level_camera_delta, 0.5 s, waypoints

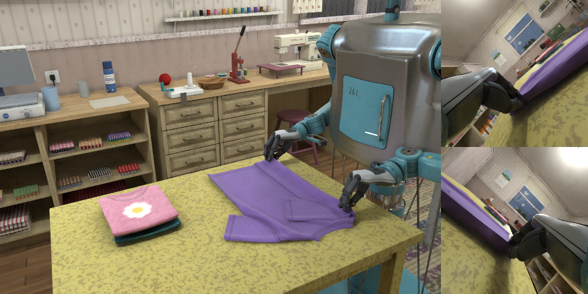R 151 516 1124, -58 77 -28, -70 -64 -33, 0, tips 15 36 125, 21 50 125, 6 50 126. L 308 514 801, -57 77 -27, 70 63 33, 0, tips 15 -36 125, 22 -50 126, 4 -51 126. Base. Camera 547, -2 38 92, 100 5 0

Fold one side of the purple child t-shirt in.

R508505504500500500500t504532485i498480490m499491495 L507504503499500500501t504467484i497522489m501511494
